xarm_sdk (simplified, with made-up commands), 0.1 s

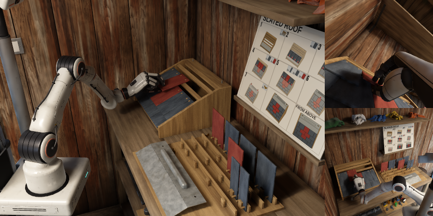R 465 700 147, 84 37 -39, 38 12 92, 10, tips 20 46 177, 34 77 178, 9 79 177, -15 61 79, -31 59 73. Base. Camera 647 -1070 928, -9 88 -46, 100 8 -4
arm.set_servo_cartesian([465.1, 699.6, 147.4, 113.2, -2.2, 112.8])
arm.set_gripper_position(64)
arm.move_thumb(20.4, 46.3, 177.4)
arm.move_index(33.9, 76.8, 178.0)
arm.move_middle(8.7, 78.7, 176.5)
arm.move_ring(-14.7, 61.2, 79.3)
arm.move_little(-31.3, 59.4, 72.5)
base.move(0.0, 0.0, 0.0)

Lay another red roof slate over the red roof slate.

arm.set_servo_cartesian([454.3, 694.3, 136.7, 113.8, -2.2, 112.8])
arm.set_gripper_position(72)
arm.move_thumb(21.4, 46.6, 176.4)
arm.move_index(33.9, 83.2, 178.0)
arm.move_middle(8.7, 82.6, 176.6)
arm.move_ring(-14.9, 60.5, 81.6)
arm.move_little(-30.4, 58.4, 74.0)
base.move(-0.1, 0.0, 0.0)
